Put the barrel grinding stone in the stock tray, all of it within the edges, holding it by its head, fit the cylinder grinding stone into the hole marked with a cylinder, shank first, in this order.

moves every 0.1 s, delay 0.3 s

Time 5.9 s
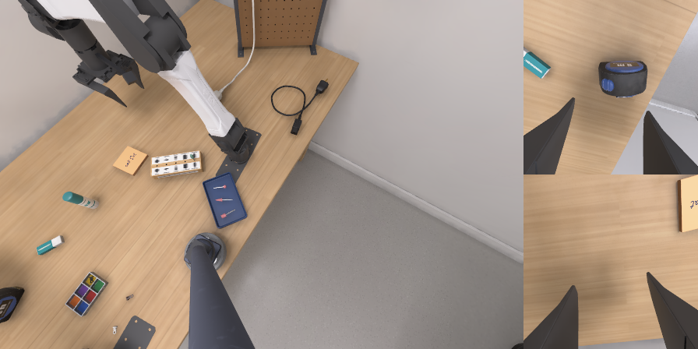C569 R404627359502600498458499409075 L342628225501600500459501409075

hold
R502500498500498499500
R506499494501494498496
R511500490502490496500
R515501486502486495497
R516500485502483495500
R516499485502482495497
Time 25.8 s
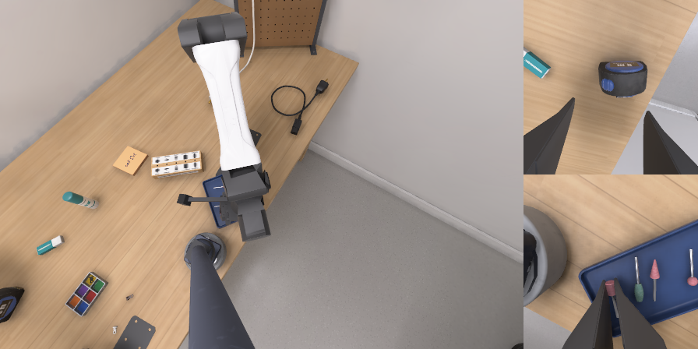C569 R469648277477597501489496599009 L342628225501600500459501409075

R501499500500520500500
R501500501500519501500
R500500501501516501500
R501500500501513500500
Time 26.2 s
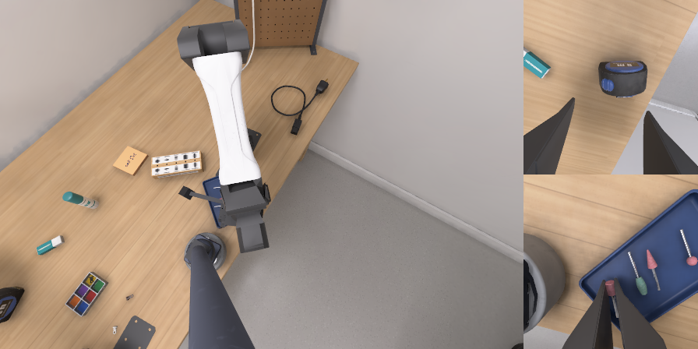C569 R468648278478597507516497599009 L342628225501600500459501409075

R501500499501509500500
R501500500
hold
hold
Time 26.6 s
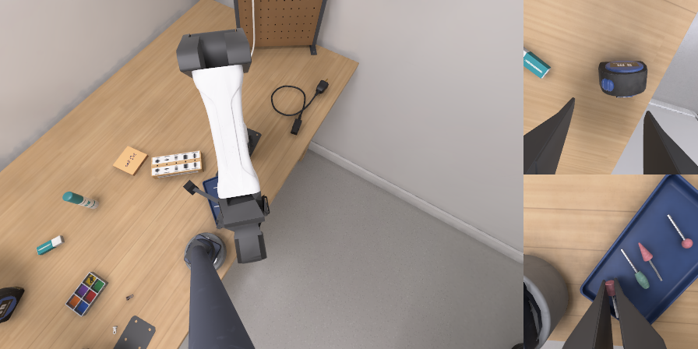C569 R468648278478597510531497595009 L342628225501600500459501409075

R501500503501501499500
R500500506502500498500
R500502506
R500505505
R500507505
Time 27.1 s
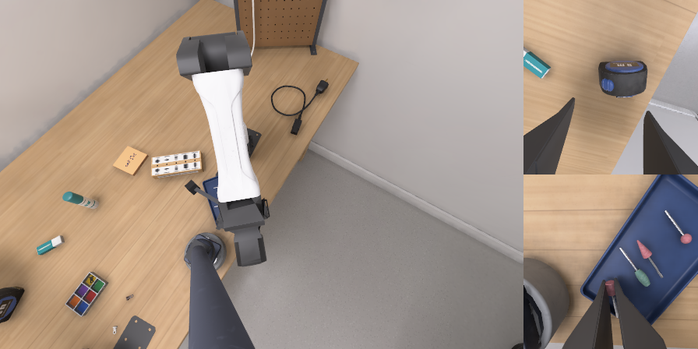C569 R468649278478597511532496595009 L342628225501600500459501409075

R501508504
R501508503
R500507502
hold
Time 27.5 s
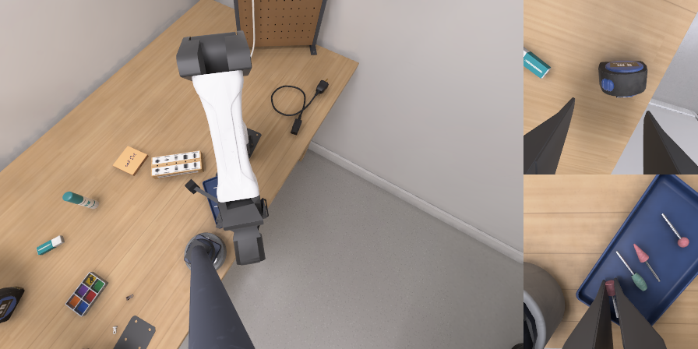C569 R468650279478597512532496595009 L342628225501600500459501409075

R501505502
hold
hold
R500504501501500499510
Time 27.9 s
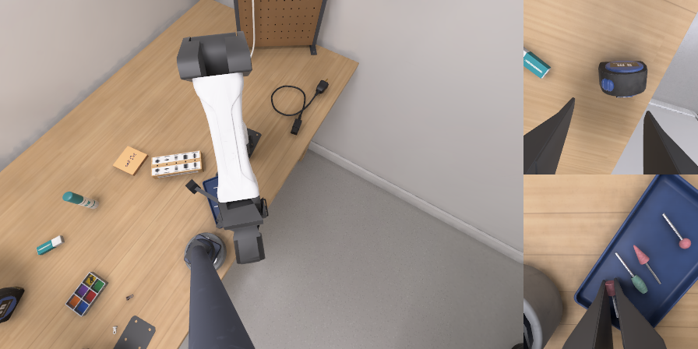C569 R468651279478597512532496595009 L342628225501600500459501409075

R501504501501500499509
hold
hold
R501503501
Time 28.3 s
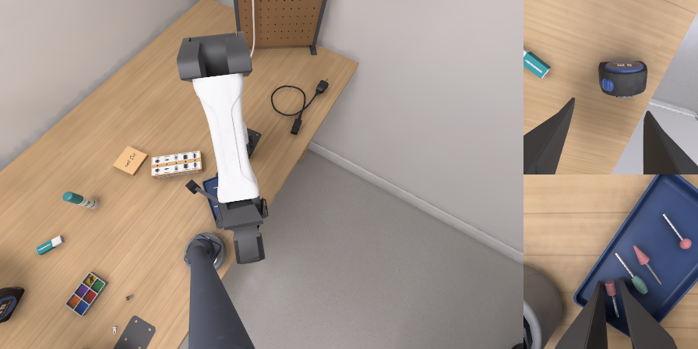C569 R468651279478597512532495595018 L342628225501600500459501409075

R501497500500500498500
R502491500499500497500
R503485501497500496500
R503483502495500493503
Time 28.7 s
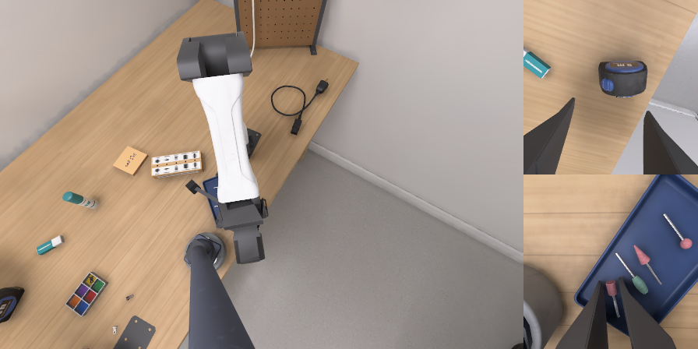C569 R468651279478597512532495595018 L342628225501600500459501409075

R503485506494500490500
R503488509494500487500
R504491511493500484500
R504494511494500482500
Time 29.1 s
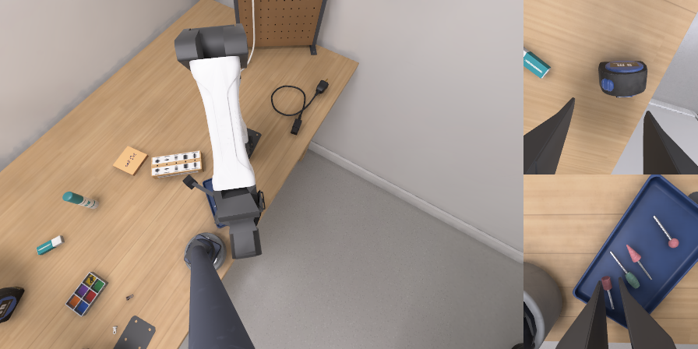C569 R469645281488599507532497595021 L342628225501600500459501409075

R504495507494500482500
R504496503493500482500
R503498499493501482500
R502499496493501482500
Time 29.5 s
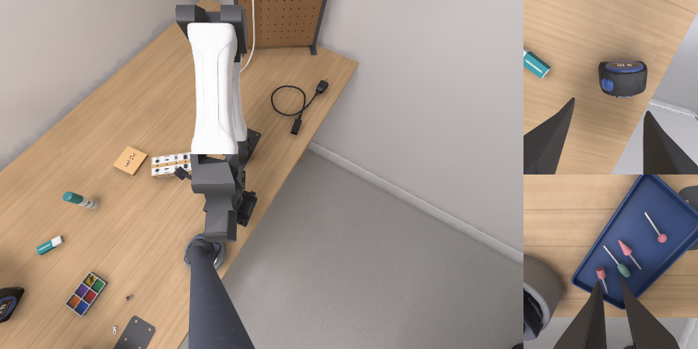C569 R470643283509600498532499595021 L342628225501600500459501409075

R502500494493501482500
R502502494493500482500
R503504495494500484500
R503505497495500487500
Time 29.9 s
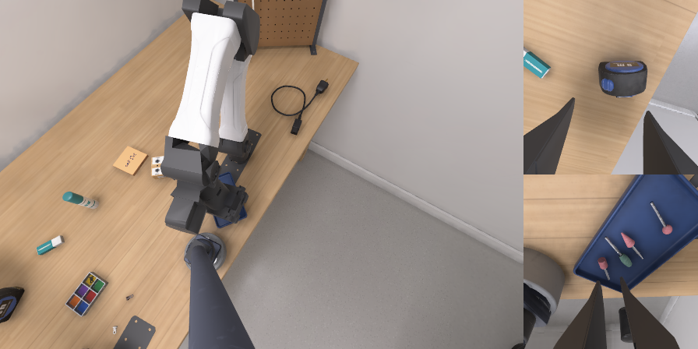C569 R471642281532594488533501594021 L342628225501600500459501409075

R503506498496500490500
R502507499498500494500
R502506500499500497500
R501504500
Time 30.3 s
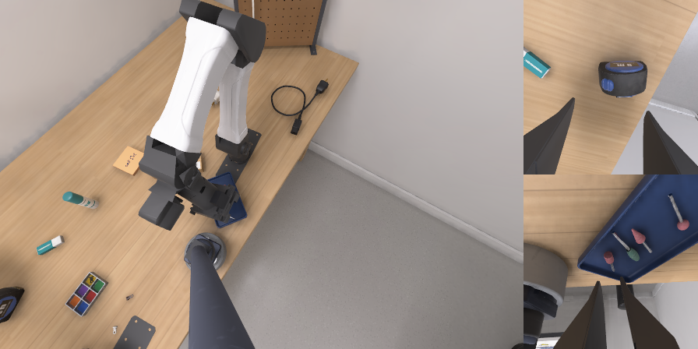C569 R471643278548585481534502594021 L342628225501600500459501409075

hold
hold
R501505500500500499500
R500509500
R499513501501500499500
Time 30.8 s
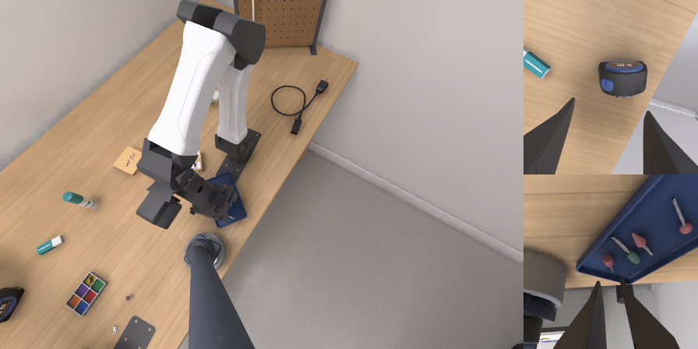C569 R471644279549585481534502594021 L342628225501600500459501409075

R499515501
R499515501501499500500
R499513501
R499510501
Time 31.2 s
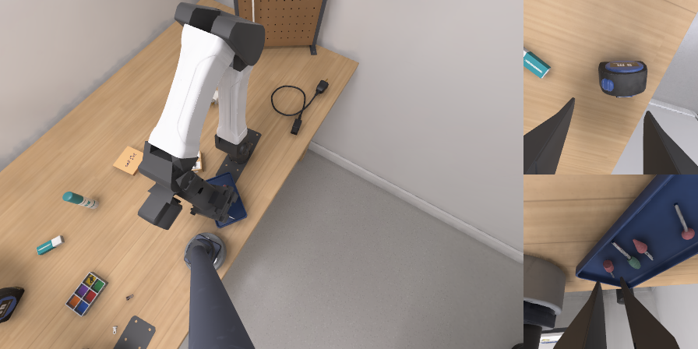C569 R471648279549585481534501594021 L342628225501600500459501409075

R500508501
hold
hold
hold
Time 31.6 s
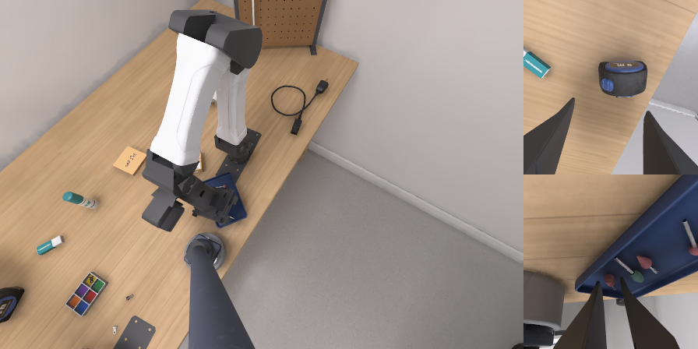C569 R471651279550585482533501594021 L342628225501600500459501409075

R500503501501500500495
hold
R499503501501500501495
R499503501500500501495
R499502501500500500496
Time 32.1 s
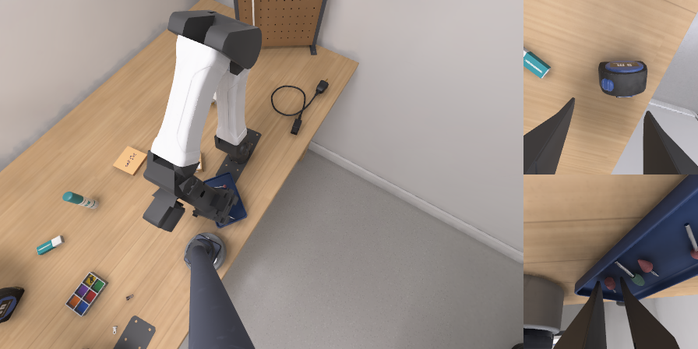C569 R471651279550585482533500594016 L342628225501600500459501409075

R500502501501500500497
hold
R499502500500500500497
R499499500
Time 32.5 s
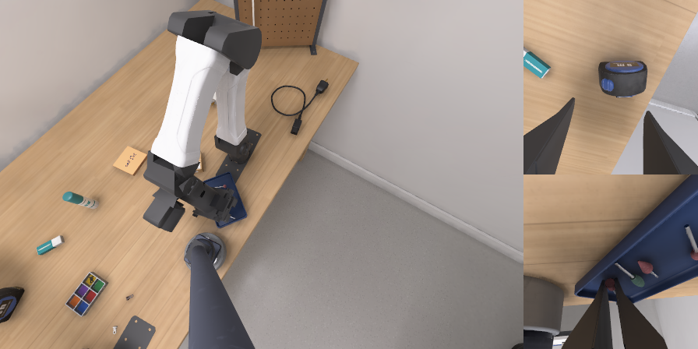C569 R471651279550585482533500594009 L342628225501600500459501409075

R500493500500500501500
R499487500500501502500
R496482499501502503500
R492482501504503504500
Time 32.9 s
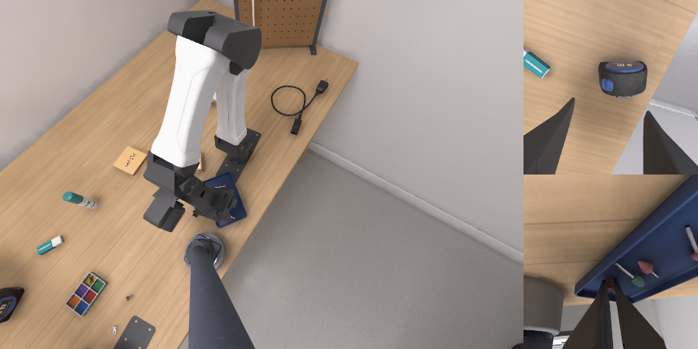C569 R471651279550585483533500594009 L342628225501600500459501409075

R489484505507505506500
R486486509511507508500
R484488512514508509500
R482490513515509510500
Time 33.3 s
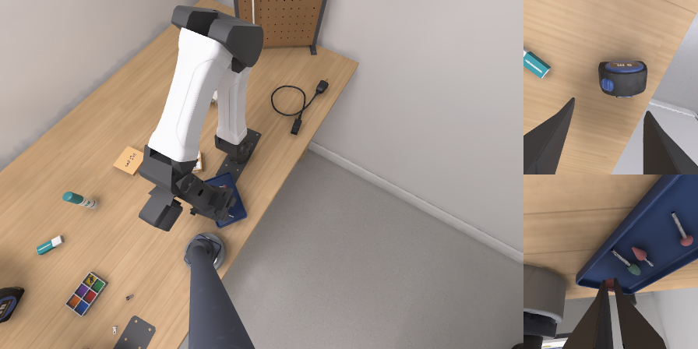C569 R470646280547587485536497593009 L342628225501600500459501409075

R482493514515510510500
R483493514515510511500
R484492514515510511500
R483491514515511511500
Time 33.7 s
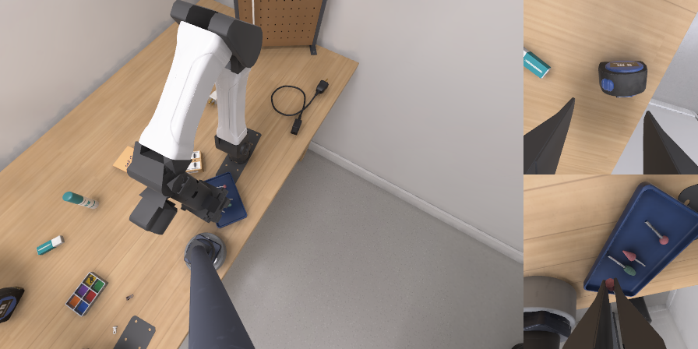C569 R463642284534594495548487587009 L342628225501600500459501409075

R483492514514511511500
R483493513514510511500
R484493514515510512500
R484493515515511512500
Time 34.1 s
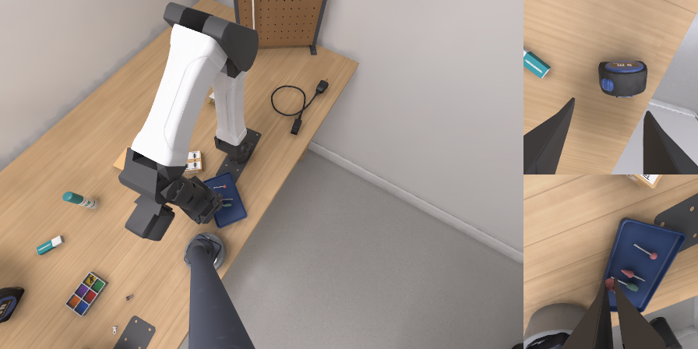C569 R456640290520598510562480575009 L342628225501600500459501409075

R485493516514511512500
R486493516514511511500
R486493516515510511500
R486493517515510512500
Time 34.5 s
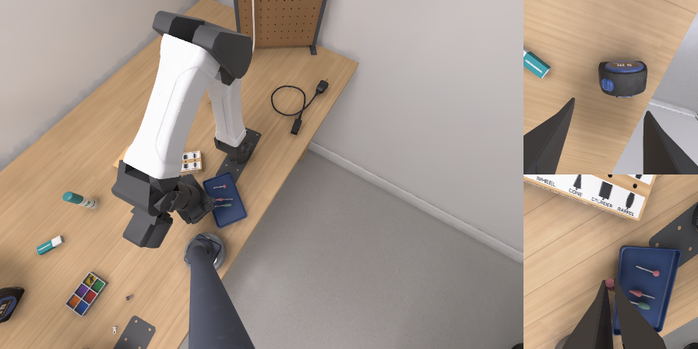C569 R450638295506596526576478562009 L342628225501600500459501409075

R488492517515510512500
R489492517515510511500
R490493518516509511500
R492493519517509510500
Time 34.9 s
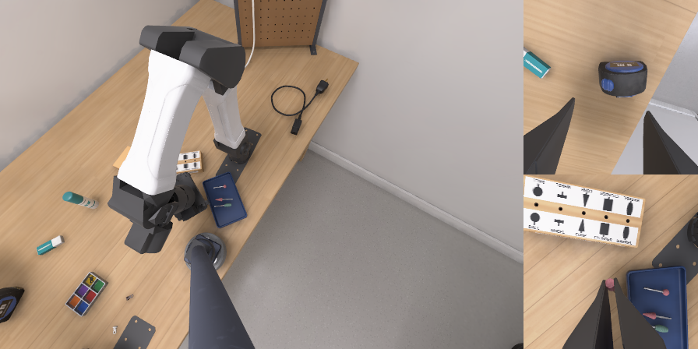C569 R445636302496590543586481547009 L342628225501600500459501409075

R494492521517508510500
R495492522518508509500
R497493522518507508500
R499496520517507507500
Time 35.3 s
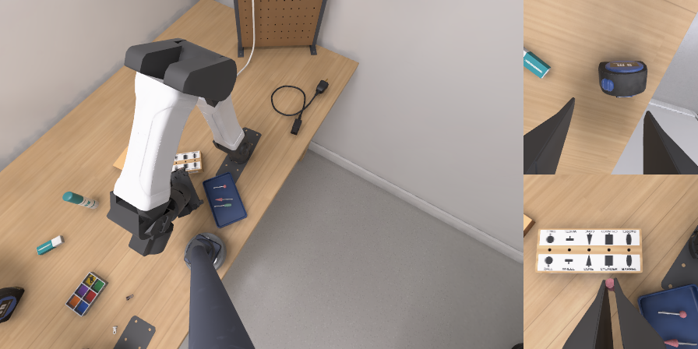C569 R441633309489577563594487531009 L342628225501600500459501409075

R500498517514505505500
R499500513510504504500
R498503508506502503500
R498504504
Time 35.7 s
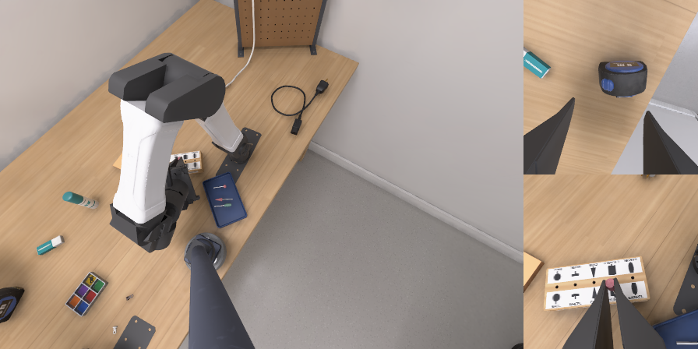C569 R440632315488564576597493522009 L342628225501600500459501409075

hold
hold
R500502503
hold
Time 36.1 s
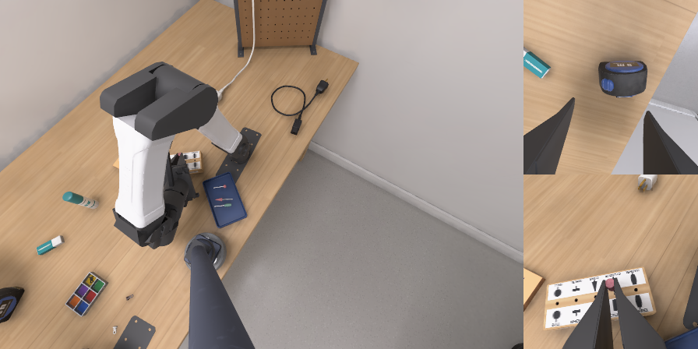C569 R440633317488559580598494519009 L342628225501600500459501409075

hold
R499503501
R499504502
R499505502
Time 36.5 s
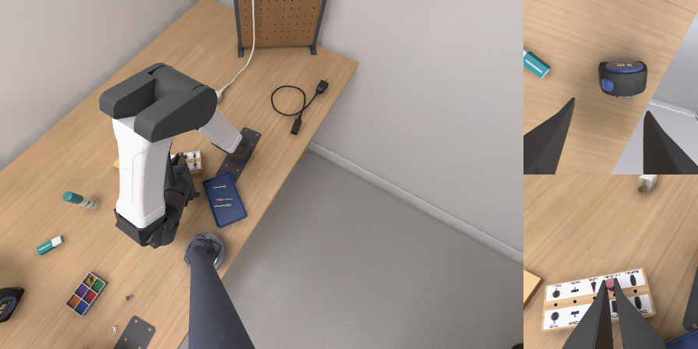C569 R440633317488558580598494519009 L342628225501600500459501409075

R499506502502501501500
R498507502
R498507502
R498506502
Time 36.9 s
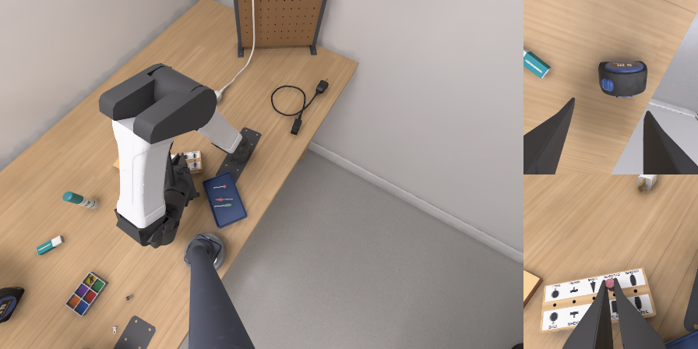C569 R440634317488558581598494519009 L342628225501600500459501409075

R498506501
R499507501
R499508501
R499508501500500501500
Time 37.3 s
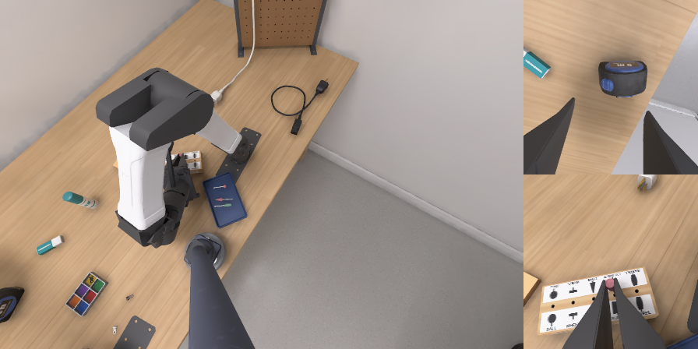C569 R439635318489557581598494518009 L342628225501600500459501409075

hold
hold
R500508499
R500507499
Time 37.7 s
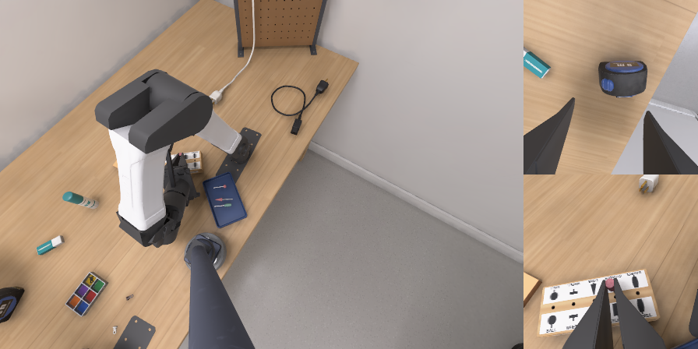C569 R439635318488556582598493519009 L342628225501600500459501409075

R500500500
R499493501499501502500
R499490501
R499489500
R498490499
R498492499
R499497500500500501500
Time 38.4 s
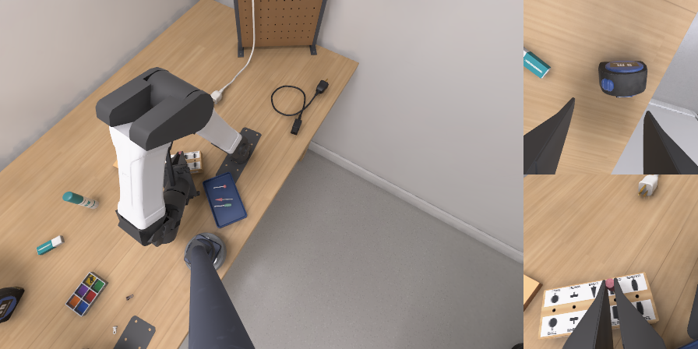C569 R439633318488556582598494519009 L342628225501600500459501409075

R500501502501500501500
R500503502
R499504502501500500500
hold
